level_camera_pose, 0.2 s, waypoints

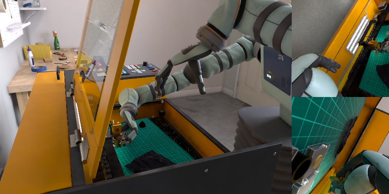R -92 417 661, -61 41 -68, 74 0 -67, 1, tips 14 33 101, 13 57 105, 6 36 62. L 81 177 502, 0 100 0, 100 0 -4, 81, tips 13 10 103, 18 -89 104, 3 -90 105. Camera 459, 0 36 93, 100 0 0
R477604415439541432574500433001t500500500i500500500m500500500 L520544375500600500600500496081t500500500i500500500m500500500

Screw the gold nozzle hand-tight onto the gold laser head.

R477605415437542435572500430019t498481504m500500501
